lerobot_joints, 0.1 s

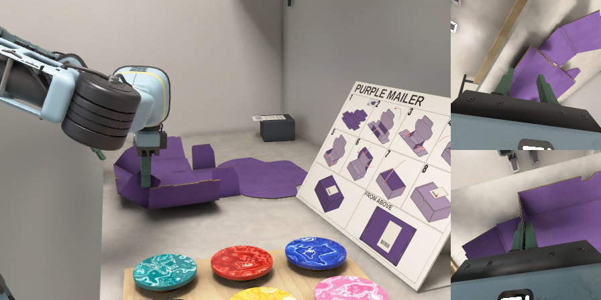R joints 72 25 -81 100 -111 92 -103, 393 -81 67, -9 1 -100, 8 100 0, 2. L joints 69 34 -89 134 34 -100 23, 339 110 103, 44 2 -90, 85 32 42, 47. Torso joints 505. Base. Camera 242 -1061 397, 32 91 -26, 94 -34 -4
{"right_j1.pos": 72.2, "right_j2.pos": 25.4, "right_j3.pos": -80.8, "right_j4.pos": 100.0, "right_j5.pos": -110.6, "right_j6.pos": 91.8, "right_j7.pos": -102.9, "right_grip.pos": 2, "left_j1.pos": 69.3, "left_j2.pos": 34.0, "left_j3.pos": -89.3, "left_j4.pos": 133.8, "left_j5.pos": 33.6, "left_j6.pos": -99.9, "left_j7.pos": 23.5, "left_grip.pos": 43, "t1.pos": 505.0, "forward.pos": 0.0, "left.pos": 0.0, "turn_left.pos": 0.0}

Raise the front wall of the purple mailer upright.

{"right_j1.pos": 72.6, "right_j2.pos": 22.5, "right_j3.pos": -79.2, "right_j4.pos": 89.9, "right_j5.pos": -102.5, "right_j6.pos": 94.1, "right_j7.pos": -109.9, "right_grip.pos": 0, "left_j1.pos": 70.3, "left_j2.pos": 33.1, "left_j3.pos": -93.7, "left_j4.pos": 134.3, "left_j5.pos": 28.0, "left_j6.pos": -98.4, "left_j7.pos": 18.1, "left_grip.pos": 40, "t1.pos": 504.9, "forward.pos": 0.0, "left.pos": 0.1, "turn_left.pos": 0.0}
